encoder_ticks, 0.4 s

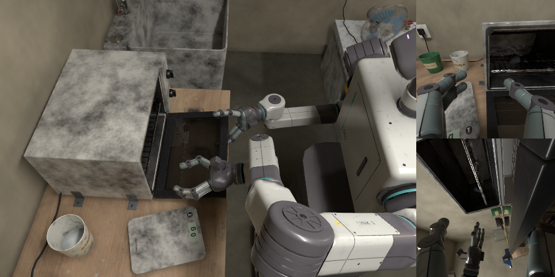R joints -26 14 -2 122 -74 23 -83, 468 -168 94, 84 54 3, -9 20 -98, 126, tips 0 -75 146, 12 74 147, -12 74 146. L joints 125 18 -125 125 -154 85 31, 564 65 173, 97 0 -26, -3 -100 -8, 65, tips 0 41 145, 12 -41 147, -12 -41 147. Torso joints 270. Camera 460 489 991, 4 -57 -82, -100 -6 0
1756,2211,2024,3439,1211,2313,1106,126,0,-75,146,12,74,147,-12,74,146,3468,2248,620,3465,297,3011,2398,65,0,41,145,12,-41,147,-12,-41,147,270

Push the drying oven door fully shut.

1756,2212,2025,3440,1210,2312,1108,126,0,-75,146,12,74,147,-12,74,147,3545,2383,520,3577,228,2967,2414,65,0,42,145,12,-41,146,-12,-41,147,269
